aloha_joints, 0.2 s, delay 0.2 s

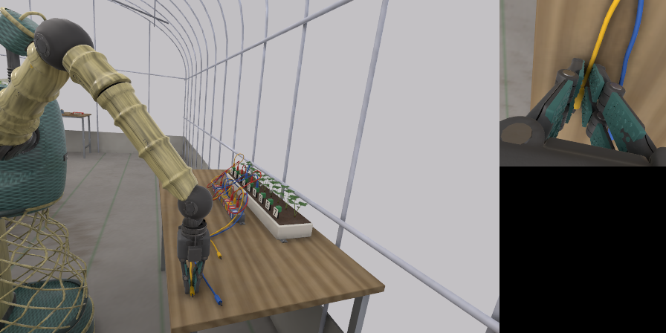R joints 142 41 -24 89 -19 -40 67, 625 -749 20, 1 0 -100, 99 -11 1, 10. Torso joints 565. Base. Camera 486 -1358 498, 40 89 -23, 92 -39 10
[2.475, 0.711, -0.414, 1.548, -0.338, -0.704, 1.162, 0.09, 0.565, 0.000, 0.000, 0.000]

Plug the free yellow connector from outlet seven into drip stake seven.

[2.610, 0.666, -0.470, 1.627, -0.262, -0.626, 1.310, 0.00, 0.565, 0.000, 0.000, 0.000]
